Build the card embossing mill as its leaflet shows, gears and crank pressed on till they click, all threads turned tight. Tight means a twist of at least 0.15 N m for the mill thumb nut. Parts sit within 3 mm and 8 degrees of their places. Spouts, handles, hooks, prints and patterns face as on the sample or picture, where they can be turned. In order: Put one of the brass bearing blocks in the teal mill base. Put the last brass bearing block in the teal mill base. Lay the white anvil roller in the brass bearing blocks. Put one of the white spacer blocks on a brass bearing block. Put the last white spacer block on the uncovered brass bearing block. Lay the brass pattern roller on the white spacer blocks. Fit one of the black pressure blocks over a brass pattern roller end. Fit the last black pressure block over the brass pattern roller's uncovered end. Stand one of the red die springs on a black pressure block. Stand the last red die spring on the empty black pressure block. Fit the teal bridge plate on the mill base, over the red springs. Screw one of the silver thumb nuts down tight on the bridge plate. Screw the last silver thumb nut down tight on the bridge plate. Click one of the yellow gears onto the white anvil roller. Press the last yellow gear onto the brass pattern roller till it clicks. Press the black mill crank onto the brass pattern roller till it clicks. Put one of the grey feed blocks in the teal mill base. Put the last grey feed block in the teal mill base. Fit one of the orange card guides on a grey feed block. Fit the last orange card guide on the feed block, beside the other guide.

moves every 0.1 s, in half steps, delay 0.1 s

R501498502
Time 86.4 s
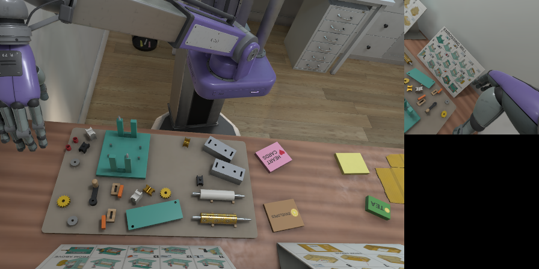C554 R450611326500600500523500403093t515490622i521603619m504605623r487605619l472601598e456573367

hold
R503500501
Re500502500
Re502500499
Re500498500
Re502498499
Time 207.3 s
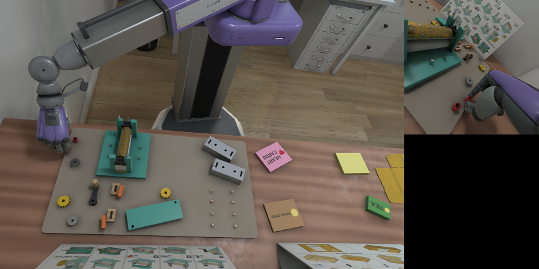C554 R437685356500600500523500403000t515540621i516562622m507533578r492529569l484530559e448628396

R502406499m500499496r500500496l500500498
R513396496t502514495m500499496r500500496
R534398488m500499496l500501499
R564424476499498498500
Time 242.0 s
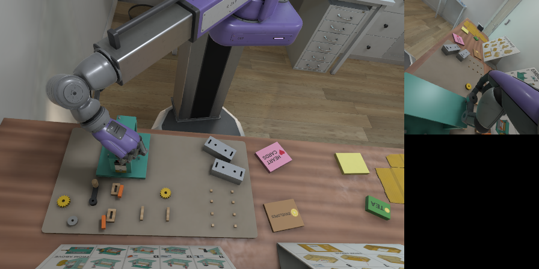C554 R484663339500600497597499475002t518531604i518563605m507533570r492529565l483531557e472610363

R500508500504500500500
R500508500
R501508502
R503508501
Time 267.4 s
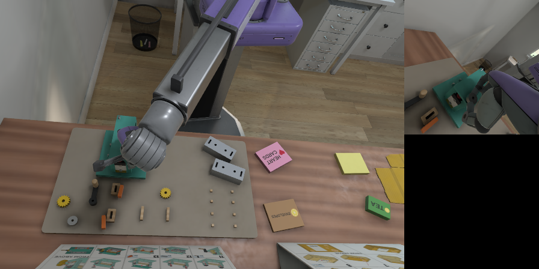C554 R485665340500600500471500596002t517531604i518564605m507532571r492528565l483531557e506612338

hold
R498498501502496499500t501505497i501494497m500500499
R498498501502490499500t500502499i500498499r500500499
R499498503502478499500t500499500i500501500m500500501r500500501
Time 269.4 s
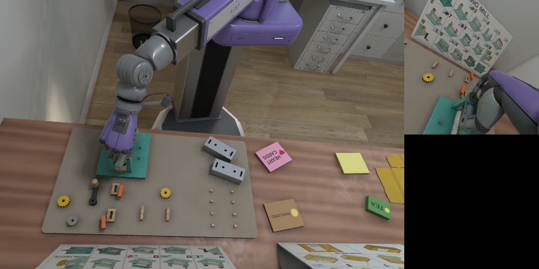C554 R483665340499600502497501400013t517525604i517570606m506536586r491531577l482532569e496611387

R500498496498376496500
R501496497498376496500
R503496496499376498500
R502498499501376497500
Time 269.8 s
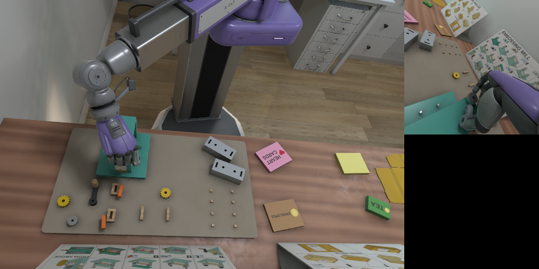C554 R483665340499600500575501434013t517525604i517570606m506536586r491531578l482532570e477612374

R502498499501376497500
R504498498501386497500
R504498498501398497500
R503498501504424498500
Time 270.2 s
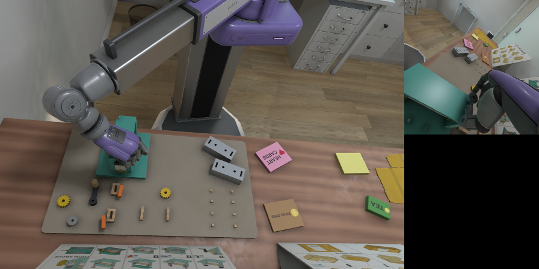C554 R484665339499600499600501500013t517525604i517570606m506536586r491531578l482532570e472612358

R503496501504462498500
R502496499502488499500
hold
hold
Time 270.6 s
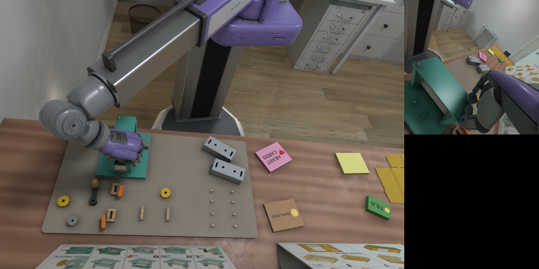C554 R484665339500600500597500526013t517525604i517570606m506536586r491531578l482532570e473612349

R501498502500504500500t500503500i500497500
R501498502500510500500t501505499i501495499
R501498502500520500500i501495499
R500500500500530500500i501495499
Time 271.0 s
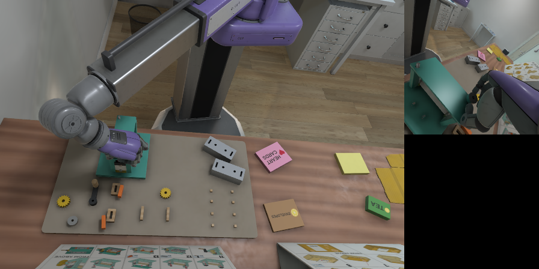C554 R484665339500600500598500518008t518529604i518567605m506536586r491531578l482532570e472612350

R500500500500552500500t500502500i499500500
R498498501500574500500i500501500
R499498503500596500500t499498500i500498499
R499500503498612501500t500501499i501494498m500499498r500499497l501500499
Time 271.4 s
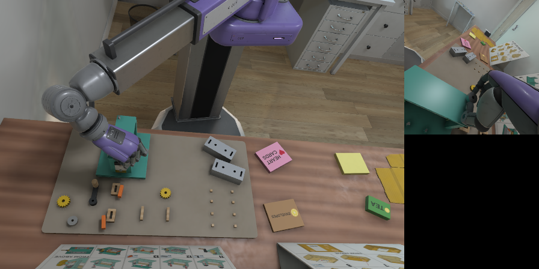C554 R483665339500600501595500469007t518530604i518567605m506536586r491531578l482532570e472612363

R499500503498620501500t500504498i501492497m500498496r500499496l501499496
R500498504498622501500i501492497m500498496l502499496
R500498504498622501500t501507498i502492497m500498496r500499496l502499496
R500498504499620503500i501493497m500498496r500499496l502500496
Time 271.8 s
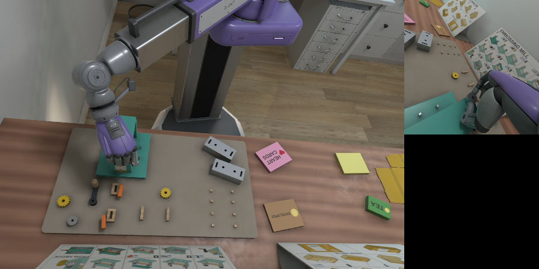C554 R483665340501600501538501408004t517530603i518564604m507534582r492530575l483531566e485612382

R500498504499620503500i501493497m500499496r500499496l501499496
R502498504499618503500m500499496r500499496l501499496
R504500503499612503500m500499496r500499496l500499496
R504500503499606503500m500499496r500499496
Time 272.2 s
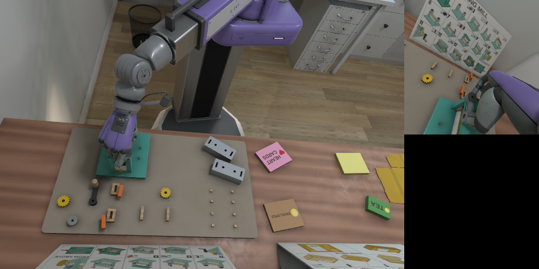C554 R483665340502600501457501410002t518531604i518564605m507532577r492529571l484530561e505611387

R503500501502606504500m500499496r500499496
R503500501502610504500m500499496r500499496l500501498
R502500499502612504500
R502500499502618504500m500500497r500500497
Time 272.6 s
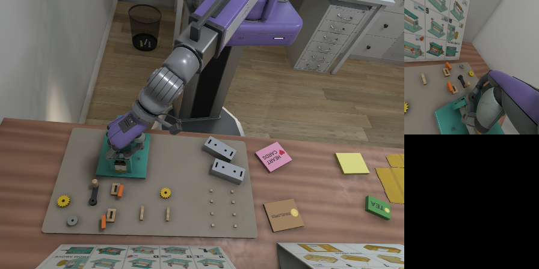C554 R484665341502600500406502465002t517531604i518564605m507531573r492528567l483530558e518611376

R501500497504622503500
R501500497504622503500
R501500497503624501500m500501498r500501497
R499500498504624500500
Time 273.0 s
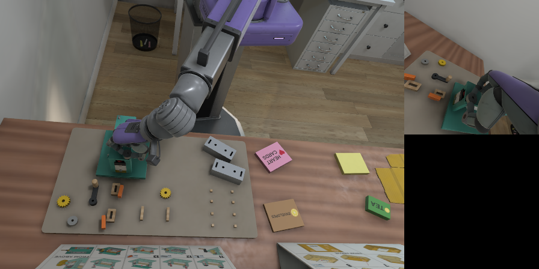C554 R484665341501600498413501549002t516531604i518564605m507532571r492528566l483531557e519612354

R499500498504616500500
R499500498504600500500
R497498499504572498500
R497498499504538498500
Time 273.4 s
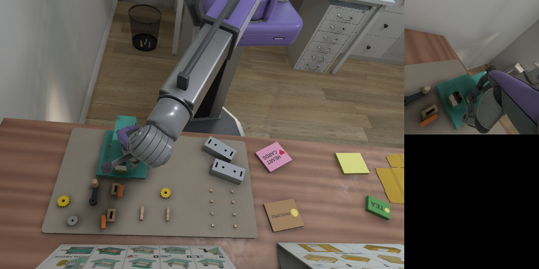C554 R485665340500600499466501594002t516531604i518564605m507532569r492529565l483531557e508612339

hold
hold
R500498500500500500500
hold
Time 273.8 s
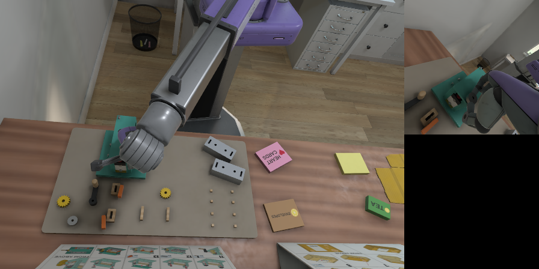C554 R485665340500600500471500596002t516531604i518564605m507532569r492529565l483531557e506612338

hold
R498498501
R500498500500500500500
hold
Rt503507496l501500500
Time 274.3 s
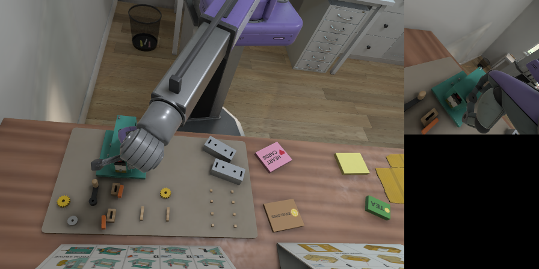C554 R485665340499600499472501596002t517531604i518564605m507532569r492529565l483531557e507612338

hold
hold
R498498501502494499500t501503498i501496498r500500499
R496498502504488498500t499500500i500499500r500500501l500500501
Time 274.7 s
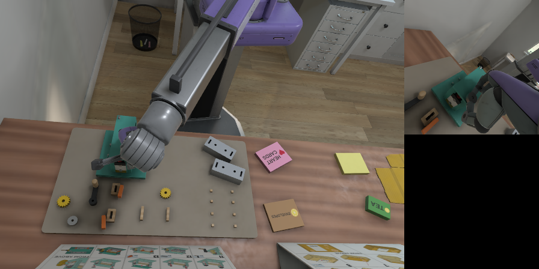C554 R485665340499600499472501596002t517531604i518564605m507532569r492529564l483531556e507612338

R496498502504478498500t499499500i500501500r500500501
R496498502502466499500r499500500
R499498503502446499500t500498500i500501500r500500499
R499498503500426500500i500501500
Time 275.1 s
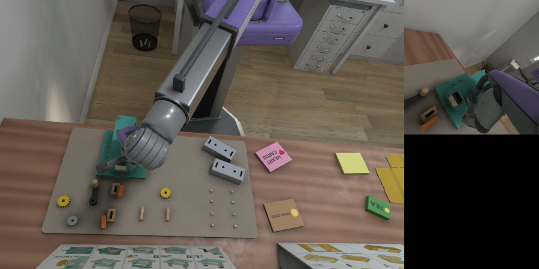C554 R484665340500600500454500589004t516530604i518566605m507532569r492529565l483531557e511612341

R499498503500404500500t500494501i499505500m500500501r500501500
R499500503500388500500t500494501m500501508r500500504l500500502
R500500504500378500500t500495500m500502509r499501509l500501509
R500498504498376501500t500500499i500501500m500503510r499501508l500500507
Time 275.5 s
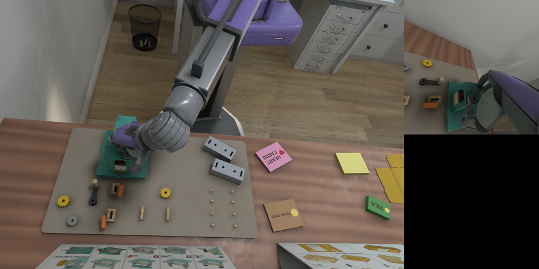C554 R484666340501600501407501537012t517524605i517570606m507533573r492529567l483531558e520612359

R497496504497378499500m500503509r499502508l499501507
R498498501497378499500i500499500m500501503l500500502
R498498501496384500500m500501503r500501503l500501506
R498498501496390500500m499501503r500501502l500501505
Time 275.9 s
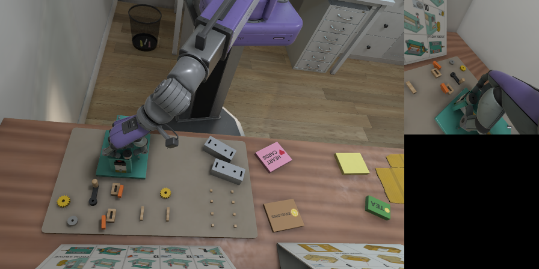C554 R484666340501600502411502454013t517525604i517571606m507535582r491531576l482531566e516611380

R496498502497392499500
R496498500497392499500
R496498497497390499500m500500502
R498498496497386499500
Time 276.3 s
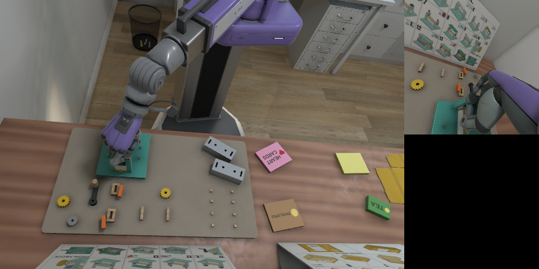C554 R483665340500600502468502405013t517525604i517570606m506536585r491532578l482532570e501611387

R500498496498380496500
R501496497498376496500
R501496497498376496500t501500500
R501498497500376496500
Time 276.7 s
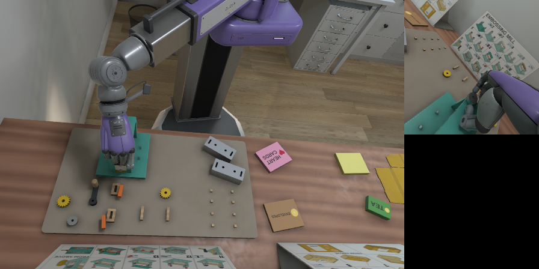C554 R483665340499600501550501414013t517525604i517570606m506536586r491532578l482532570e481612378

R501498497501376497500
R502498499501378497500
R504498500503386496500
R504498500503398496500
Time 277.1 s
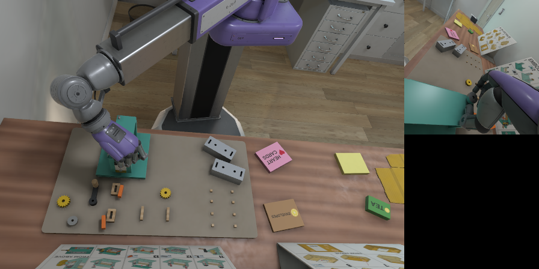C554 R483665339499600499596501472013t517525604i517570606m506536586r491532578l482532570e472612363

R504496498503426496500
R502496499502460499500
hold
hold
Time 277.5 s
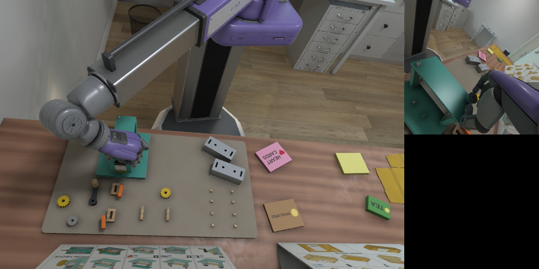C554 R484665339500600500597500525013t517525604i517570606m506536586r491532578l482532570e473612349

R501498502502504499500t500501500i500498500
R501498502502510499500t500505500i501495499
R499498503500520500500i501495499
R499498503500528500500i501495499
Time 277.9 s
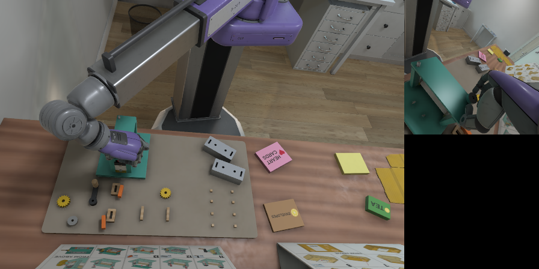C554 R484665339500600501598500522009t518527604i518568605m506536586r491532578l482532570e472612350

R501498502500532500500t500502500i499500500
R500498500500530500500t500502500i499500500
R500498500500528500500t500498500i500499500
R500498500500526500500t500500499i501495498m500500499r500499498l500500499
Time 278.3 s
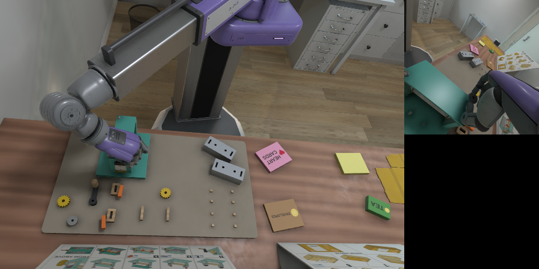C554 R484665339500600501600500500006t518530604i518567605m506536586r491532578l482532570e471612355

R501498502498528501500t500503498i501492497m500498496r500499496l501499497
R501498502498534501500t500505498l502499496
R499500503500566500500i501493496m500498496r500499496l502499496
R496500502500598500500m500498496r500499496l502500496
